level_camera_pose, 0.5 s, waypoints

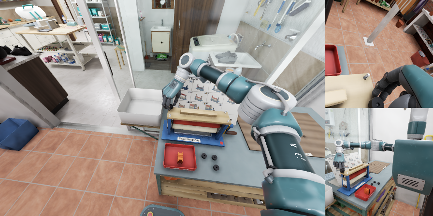R 47 423 423, -1 100 0, -77 -1 -64, 29, tips 15 25 124, 23 69 125, 7 69 125, -10 40 66, -22 40 59. Base. Camera 622, 0 72 69, 100 0 0
R512606356499600500423499436029t500500500i500500500m500500500r500500500l500500500 B500500500

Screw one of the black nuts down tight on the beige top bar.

R512606356500600500509500400028
